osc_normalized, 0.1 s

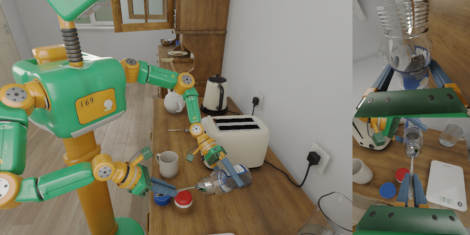R 409 40 917, 42 65 -63, 84 -55 -1, 10. L 538 207 889, 85 -23 -48, -41 27 -87, 73. Camera 692 -283 1419, -56 67 -49, 77 64 1

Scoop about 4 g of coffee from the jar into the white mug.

[0.048, 0.083, 0.012, -0.052, 0.040, -0.005, 1.00, -0.002, 0.003, -0.003, -0.008, 0.012, 0.001, -0.59]
